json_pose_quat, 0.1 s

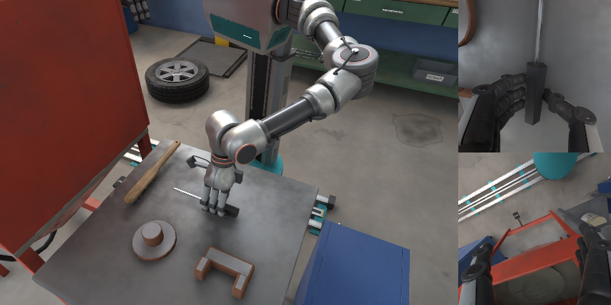R 417 -237 1167, 0 0 -100, 0 100 0, 126, tips 0 -75 145, 23 74 147, 0 74 147, -23 74 147. L 634 442 877, 16 6 -98, -93 -33 -18, 22, tips 0 19 143, 23 -20 146, 0 -20 146, -23 -20 146. Base. Camera 949 792 1526, -51 -51 -69, -71 71 0
{"right": {"position": [0.417, -0.237, 1.167], "rotation": [0.000, 0.001, 1.000, 0.000], "gripper": 0.126, "thumb": [0.000, -0.075, 0.145], "index": [0.023, 0.074, 0.147], "middle": [0.000, 0.074, 0.147], "ring": [-0.023, 0.074, 0.147]}, "left": {"position": [0.634, 0.442, 0.877], "rotation": [0.073, -0.814, 0.574, -0.049], "gripper": 0.022, "thumb": [0.000, 0.019, 0.143], "index": [0.023, -0.020, 0.146], "middle": [0.000, -0.020, 0.146], "ring": [-0.023, -0.020, 0.146]}, "base": [0.000, 0.000, 0.000]}

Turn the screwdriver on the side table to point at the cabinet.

{"left": {"gripper": 0.023, "thumb": [0.000, 0.020, 0.143], "index": [0.023, -0.022, 0.146], "middle": [0.000, -0.022, 0.146], "ring": [-0.023, -0.022, 0.146]}}
